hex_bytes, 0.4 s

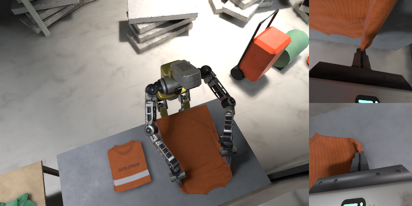R 128 1607 133, 22 77 -60, -94 0 -35, 4. L 478 1497 276, 15 73 -67, 98 -1 21, 3. Base. Camera 2430, -3 89 45, 100 4 0

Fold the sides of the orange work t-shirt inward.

800800800800800800FFF8056008808507CF838FF4800800800
